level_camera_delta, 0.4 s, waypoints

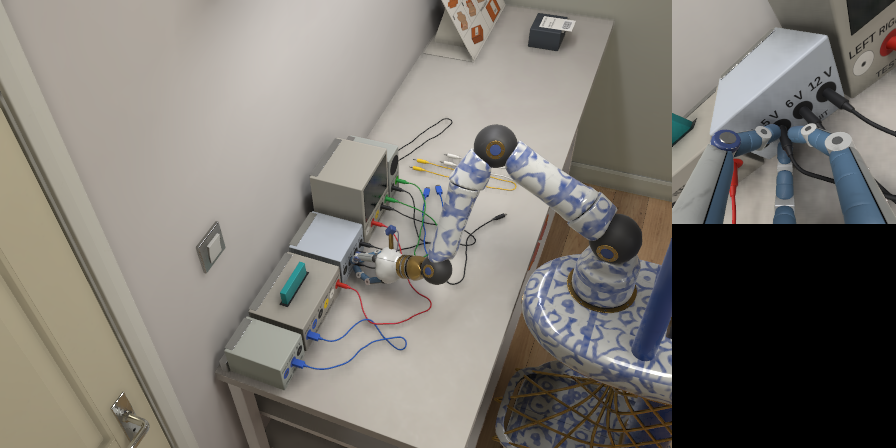R -55 1419 1257, -77 40 49, 54 83 16, 10, tips 0 -13 145, 9 8 144, -11 8 145. Base. Camera 2287, -6 71 70, 100 8 0

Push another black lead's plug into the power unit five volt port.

R510502497488500518504t500497500i502501499m499500499
